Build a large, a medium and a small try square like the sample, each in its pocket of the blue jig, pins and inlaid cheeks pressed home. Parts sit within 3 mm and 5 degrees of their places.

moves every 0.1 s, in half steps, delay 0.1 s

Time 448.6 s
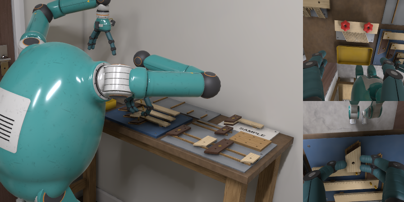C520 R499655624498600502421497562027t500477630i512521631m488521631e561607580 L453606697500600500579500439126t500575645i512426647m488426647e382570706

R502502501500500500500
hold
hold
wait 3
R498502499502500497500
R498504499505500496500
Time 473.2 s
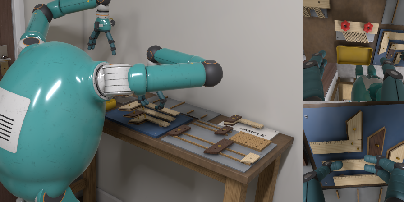C520 R514651636498600503421497561045t500468629i512530631m488530630e561595578 L453606697500600500579500439126t500575645i512426647m488426647e382570706

R572500429t500501500i500499500m500499500
R569500430
R571500428
R572498429497500500500
R569498430
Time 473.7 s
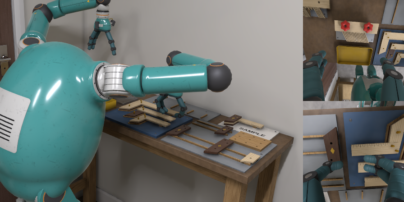C520 R536651614498600502421497561043t500469629i512530631m488530630e561587542 L453606697500600500579500439126t500575645i512426647m488426647e382570706

R569500430
R572500429
R572500429
R569500430
R571500428
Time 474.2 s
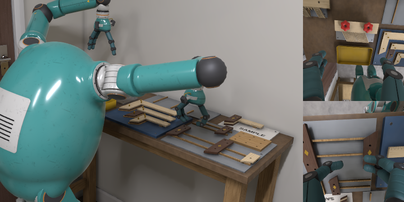C520 R554651597498600502421497562043t500469629i512530631m488530630e553579524 L452606697500600500579500439126t500575645i512426647m488426647e382570706

R572500429t500501500
R571500431e469480466
R571500428
R572498429
R571500428
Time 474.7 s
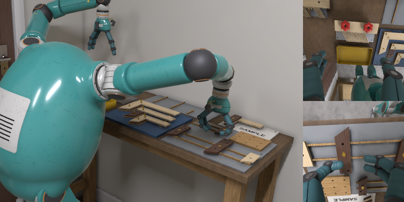C520 R574651577498600502421497562042t500470629i512530631m488530630e543571513 L453606697500600500579500439126t500575645i512426647m488426647e382570706

R569500430i500499500m500499500
R570500433
R570500433
R565502436
R549512450
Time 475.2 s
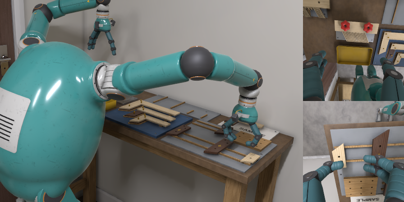C520 R594651558498600502421497562041t500470629i512529631m488529630e540570510 L453606697500600500579500439126t500575645i512426647m488426647e382570706

R534522466
R516522482
R504518495
hold
hold
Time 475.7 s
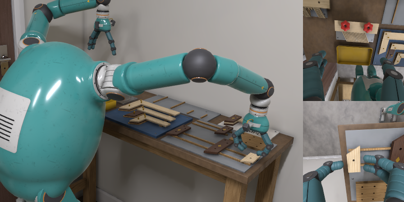C520 R600656552498600502421498561041t500470629i512529631m488529630e542571512 L453606697500600500579500439126t500575645i512426647m488426647e382570706

hold
hold
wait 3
R500514500
R500526500
R500528500
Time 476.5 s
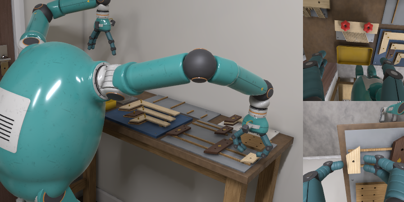C520 R600658552499600502421498562041t500470629i512529631m488529630e543572512 L452606697500600500579500439126t500575645i512426647m488426647e382570706

R501524498
R500518500
R500512500
R500508500
hold
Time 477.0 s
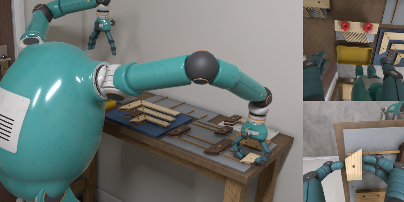C520 R600663552499600502421498562041t500470629i512529631m488529630e544573513 L453606697500600500579500439126t500575645i512426647m488426647e382570706

R500500500
Rt500504500i500496500m500496500
Rt500505500i500495500m500495500
Ri500495500
Rt500503500i500495500m500495500
Rt500498500i500499500m500500501
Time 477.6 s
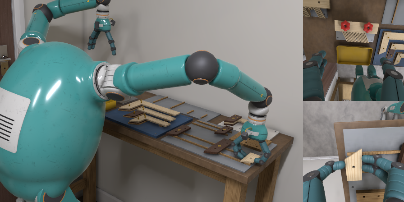C520 R600663552499600502421498562034t500474629i512525631m488525630e544573513 L453606697500600500579500439126t500575645i512426647m488426647e382570706

Rt500501499i500498499m500498499
hold
R500500500t500503499i500497499m500497499
R500498500
hold
Rt500504499i500496499m500497499
Rt500505499
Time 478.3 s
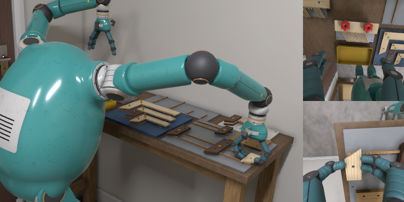C520 R600663552499600502421498562031t500474629i512523630m488523630e544573513 L453606697500600500579500439126t500575645i512426647m488426647e382570706

Rt500505498i500495499m500496499
Rt500506498m500495499
R500498500t500507497i500494498
R500496500i500493498m500494498
R500494500t500508496i500493497
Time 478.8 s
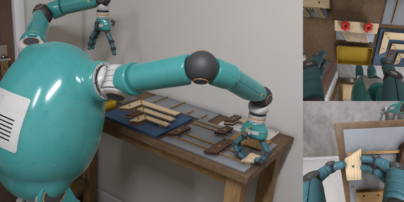C520 R600662552499600502421498562031t500474630i512522631m488523631e544573513 L453606697500600500579500439126t500575645i512426647m488426647e382570706

R500490500
R499478502t500509496i500492497m500493497
R498466503
R489462511
R476466522
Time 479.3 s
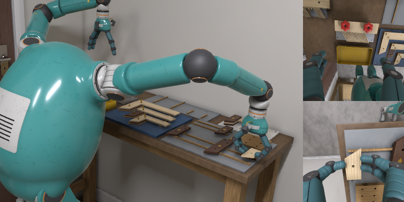C520 R599656552499600502421498562031t500474630i512522631m488522631e543571512 L453606697500600500579500439126t500575645i512426647m488426647e382570706

R460480532e489496489
R449492544t500508497i500489495m500497500
R444498550
R441500550
R440502548
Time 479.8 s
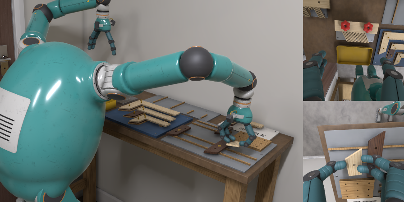C520 R586652563499600501421498561026t500476630i512524632m488515628e540570510 L453606697500600500579500439126t500575645i512426647m488426647e382570706

R442502549
R442500549
R442500549
R442500549
R442500549
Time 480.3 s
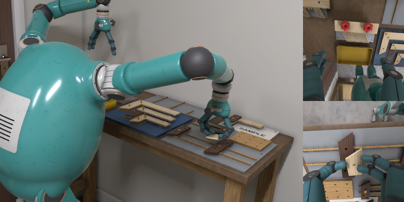C520 R570653576499600501421498562025t500476630i512524632m488514628e541570511 L453606697500600500579500439126t500575645i512426647m488426647e382570706

R442500549
R444500550
R444500550
R442500549502500501500
R442500549
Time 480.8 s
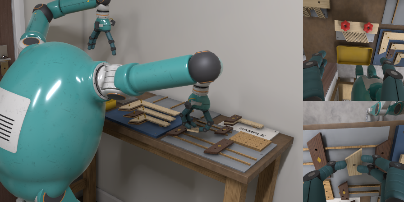C520 R552652591498600502421498562025t500476630i512524632m488514628e548575518 L453606697500600500579500439126t500575645i512426647m488426647e382570706

R442502549
R444502550
R441500550
R441500550e533528561
R442500549i500488494
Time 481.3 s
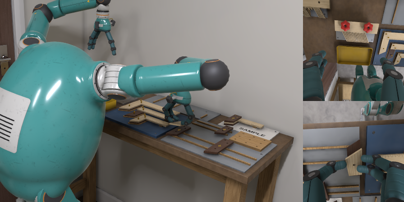C520 R537653604498600502421497562025t500476630i512524632m488514628e556582529 L453606697500600500579500439126t500575645i512426647m488426647e382570706

R442500549
R442502549
R444500550
R442500549502502501500
R441500550
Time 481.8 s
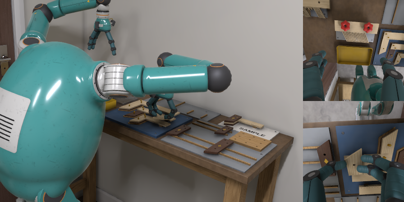C520 R521653617498600502421497562025t500476630i512524632m488514628e563591551 L453606697499600500579500439126t500575645i512426647m488426647e382570706

R442500549e497514592
R442500549
R442500549
R442502549501500498500
R442500549
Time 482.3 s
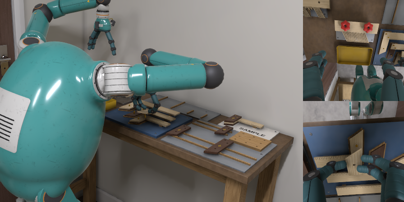C520 R503653632498600502422497562025t500476630i512524632m488514628e561597581 L453606697499600500579500439126t500575645i512426647m488426647e382569706

R446500544
R454502540502500501500
R469510527
R482516514
R492514507
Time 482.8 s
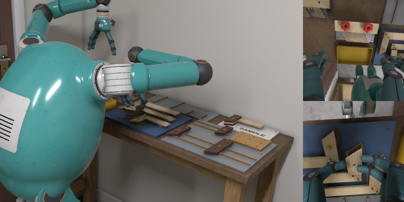C520 R493654640498600503422497562025t500476630i512524632m488514628e555599595 L452606697500600500579500439126t500575645i512426647m488426647e382569706

R499508502
hold
hold
hold
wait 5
R500498500502502497500
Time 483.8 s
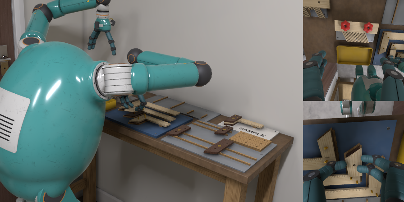C520 R492656641498600503422497562025t500476630i512524632m488514628e555601596 L452606697500600500579500439126t500575645i512426647m488426647e382569706

R500498500506502495500
R500498497509502495500
R500500497512504494500
R501502498512506494500
R501502498509504495500
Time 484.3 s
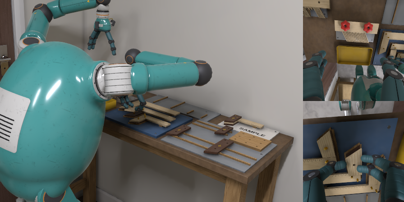C520 R492655641503599511423495564025t500476630i512524632m488514628e555600595 L453606697500600500579500439126t500575645i512426647m488426647e382569706

R501500498508502496500
hold
hold
hold
R500500500504500498500
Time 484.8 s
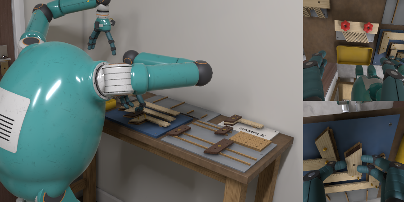C520 R493655640505599515424494565025t500476630i512524632m488514628e555600595 L453606697500600500579500439126t500575645i512426647m488426647e382569706

R500500500508500496500
R500502497506500495500
R501502498505500496500
R500502500504500498500
hold
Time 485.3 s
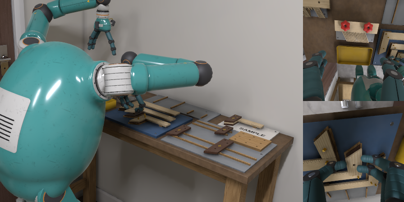C520 R493656640508598520424493565025t500476630i512524632m488514628e555600595 L452606697500600500579500439126t500575645i512426647m488426647e382569706

R500502500t500507497i500487493
R500504500
hold
R500502500
R500504500
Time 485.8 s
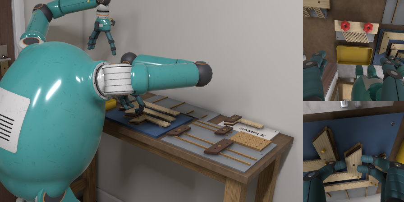C520 R493656640508597521424493565026t500476630i512523631m488514628e555601595 L452606697500600500579500439126t500575645i512426647m488426647e382569706

hold
hold
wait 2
R500502500
R500504500
R500506500
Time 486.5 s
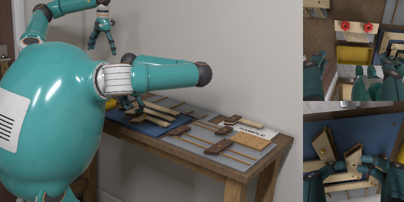C520 R493657640508597521424493565026t500476630i512523631m488514628e555601595 L452606697500600500579500439126t500575645i512426647m488426647e382569706

R500506500
R500506500
R500506500
R500506500
R500506500
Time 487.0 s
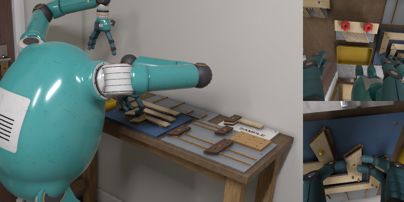C520 R493659640508597521424493565026t500476630i512523631m488514628e555602595 L452606697500600500579500439126t500575645i512426647m488426647e382569706

Ri500488495
R500502500
hold
hold
R500502500t500504499i500494498
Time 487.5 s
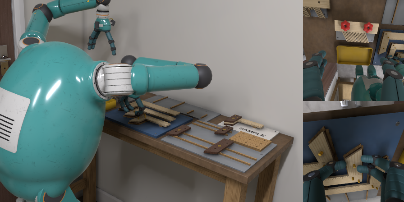C520 R493659640509597521424493565025t500476630i512524631m488514628e555603595 L452606697500600500579500439126t500575645i512426647m488426647e382569706

Rt500500501i500499500
Rt500498500i500501500m500502500
Rt500497500i500503500m500503500
Rt500495499i500505499m500505500
Rt500494499i500506499m500511501
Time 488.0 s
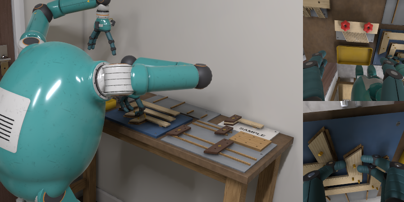C520 R493660640508597521424493565028t500475630i512524632m488515628e555603595 L452606697500600500579500439126t500575645i512426647m488426647e382569706

Rt500496499i500503499m500511501
Rt500499500m500509502
hold
hold
hold
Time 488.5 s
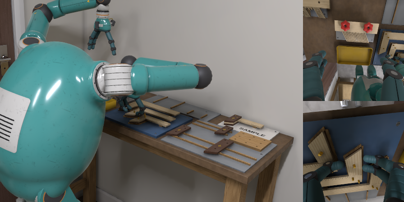C520 R493660640508597521424493565041t500470630i512529631m488528630e555603595 L453606697500600500579500439126t500575645i512426647m488426647e382569706

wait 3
R500484500
R503466500
R510452497493498502500e505460491
R519448492485498506500
R529460489478496508500
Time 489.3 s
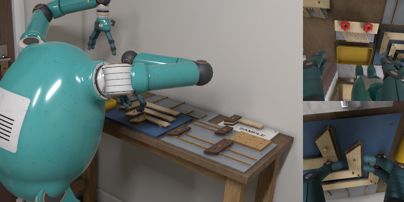C520 R494653640508598519424493564041t500470630i512529631m488528630e556598594 L452606697500600500579500439126t500575645i512426647m488426647e382569706

R535478487474494510500
R530488488478496508500
R517494491486498505500
R506498495493498502500
hold
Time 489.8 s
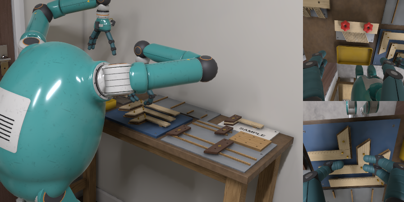C520 R501646636500600501422500562041t500470630i512529631m488528630e558594588 L453606697500600500579500439126t500575645i512426647m488426647e382569706

hold
Rm500501500
Rt500495506i500505506m500506506
Rt500485513i500519514m500520514
Rt500465516i500535516m500535516
Rt500465511i500538510m500539510
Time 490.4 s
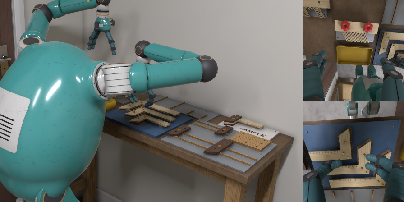C520 R501646636500600500421500562074t500455643i512547644m488546644e558594588 L452606697500600500579500439126t500575645i512426647m488426647e382569706

Rt500470503m500527503
Ri500513499
Rt500493499
Rm500501500
R503500500t500503500i500497500m500497500
R513500490t500509503i500493503m500493503
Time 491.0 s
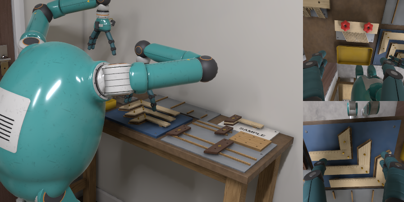C520 R501646636500600500421500562126t500425646i512573646m488574647e558594588 L453606697500600500579500439126t500575645i512426647m488426647e382569706

R525502481t500502500i500497500m500497500
R532502474t500503499i500496499m500496499
R534502473t500505498i500494499m500494499
R532502472t500504501i500498501m500498501
R532502472t500514503i500490503m500490503
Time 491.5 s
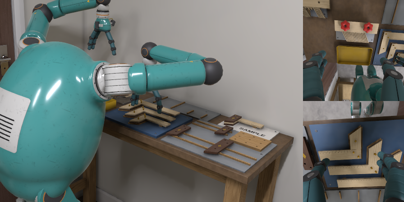C520 R508647631500600500421500562114t500434646i512565647m488565647e561593579 L453606697500600500579500439126t500575645i512426647m488426647e382569706

R534504473t500502499i500496499m500497499
R534504473t500507498i500494498m500493498
R534502473t500504498i500494498m500495498
R532500474t500501500i500499500m500499500
R532502474t500514501i500488501m500489501
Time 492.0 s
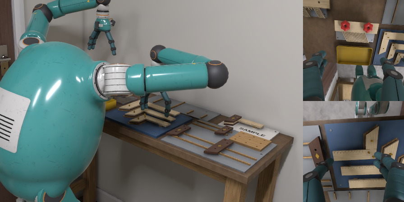C520 R518648622500600500421500562096t500443646i512556647m488557647e563591562 L453606697500600500579500439126t500575645i512426647m488426647e382569706

R534504473t500502500i500493500m500493500
R534502473t500508499i500490499m500490499
R532502472t500504499m500490499
R532502472t500506499i500496500m500496500
R534502473t500506500i500495500m500495500
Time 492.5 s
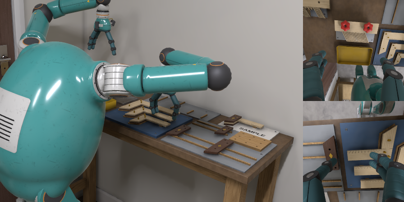C520 R527648616500600500421500562077t500451646i512546646m488545647e563589551 L453606697500600500579500439126t500575645i512426647m488426647e382569706

R534502473t500507500i500495500m500495500
R534502473500500503500t500508500i500491500m500491500
R532502474t500508500i500495500m500495500
R532506474t500507500i500492500m500492500
R531512473i500495500m500495500
